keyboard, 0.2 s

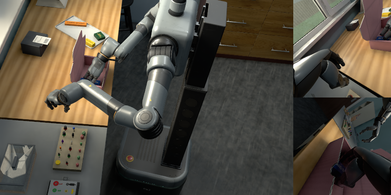R -154 1309 1259, -44 90 3, -26 -9 -96, 33, tips 17 13 124, 27 80 125, 6 44 74, -13 40 66. L -251 1212 996, 5 100 7, 81 0 -59, 39, tips 16 -19 124, 26 -74 125, 6 -74 125, -15 -75 121. Base. Camera 2095, 8 74 67, 99 -11 0

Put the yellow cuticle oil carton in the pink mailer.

R> r14 w3
